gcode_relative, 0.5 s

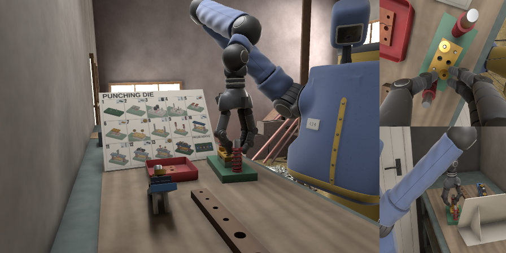R 556 0 94, 0 1 -100, -100 -7 0, 20, tips 0 -22 176, 15 21 178, -15 20 178. Camera 1019 637 281, -43 -89 -15, -90 44 -3

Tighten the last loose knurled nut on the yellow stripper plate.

G91 G1 X0.5 Y-0.7 Z-3.4 A0.0 B0.1 C-5.1 S7.6
M100 (thumb) 0.0 7.6 -3.0
M100 (index) 0.0 -6.4 -2.4
M100 (middle) 0.0 -5.7 -2.5
